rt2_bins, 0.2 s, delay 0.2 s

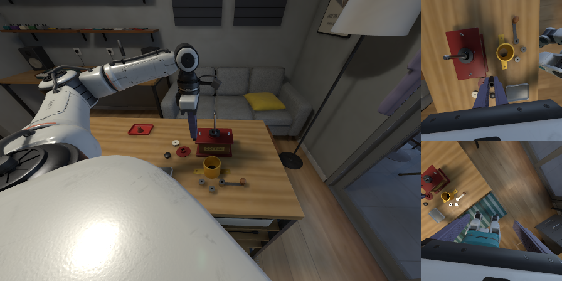R 370 -40 435, 0 0 -100, 0 -100 0, 128. L 370 419 160, -1 -1 -100, -70 -72 1, 13. Base. Head 47 42. Camera 127 61 506, 51 54 -67, 73 -68 0

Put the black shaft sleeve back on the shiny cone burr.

0 128 128 128 128 128 128 0 159 127 159 128 128 128 255 128 128 128 128 128
